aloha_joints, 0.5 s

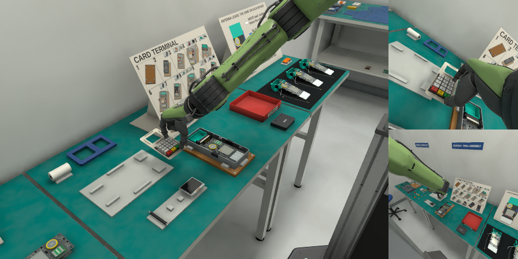R joints -15 42 75 -64 101, 285 -583 905, 1 -7 -100, -2 -100 7, 30, tips 16 15 124, 15 76 125, 6 45 63, -10 43 55. Torso joints 942. Base. Camera 804 -77 1443, -63 -52 -57, -64 77 0
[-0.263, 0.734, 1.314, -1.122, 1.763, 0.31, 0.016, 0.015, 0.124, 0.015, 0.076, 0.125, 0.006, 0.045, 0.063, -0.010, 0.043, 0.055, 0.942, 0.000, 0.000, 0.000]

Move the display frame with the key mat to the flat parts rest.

[-0.002, 0.645, 0.902, -0.890, 1.563, 0.16, 0.017, 0.029, 0.122, 0.016, 0.064, 0.123, 0.006, 0.045, 0.063, -0.010, 0.043, 0.055, 0.942, 0.000, 0.000, 0.000]
